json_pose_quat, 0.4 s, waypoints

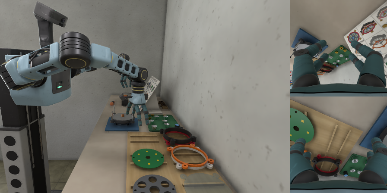R 520 -93 134, 0 1 -100, -45 89 1, 112, tips 19 -79 123, 19 78 124, -19 78 124, -19 -78 124. L 435 409 213, 20 -17 -97, 66 75 0, 53, tips 18 35 131, 19 -35 131, -19 -34 131, -19 34 131. Base. Camera 535 -846 422, 3 97 -23, 100 -2 5
{"right": {"position": [0.520, -0.093, 0.134], "rotation": [0.001, -0.233, 0.972, 0.007], "gripper": 0.112, "thumb": [0.019, -0.079, 0.123], "index": [0.019, 0.078, 0.124], "middle": [-0.019, 0.078, 0.124], "ring": [-0.019, -0.078, 0.124]}, "left": {"position": [0.435, 0.409, 0.213], "rotation": [0.123, 0.352, 0.927, -0.045], "gripper": 0.053, "thumb": [0.018, 0.035, 0.131], "index": [0.019, -0.035, 0.131], "middle": [-0.019, -0.034, 0.131], "ring": [-0.019, 0.034, 0.131]}, "base": [0.000, 0.000, 0.000]}

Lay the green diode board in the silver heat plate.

{"right": {"position": [0.569, -0.230, 0.077], "rotation": [-0.001, -0.119, 0.993, 0.000], "thumb": [0.019, -0.078, 0.123], "middle": [-0.019, 0.079, 0.123], "ring": [-0.019, -0.079, 0.123]}, "left": {"thumb": [0.018, 0.034, 0.131], "ring": [-0.019, 0.033, 0.131]}, "base": [0.000, 0.000, 0.001]}
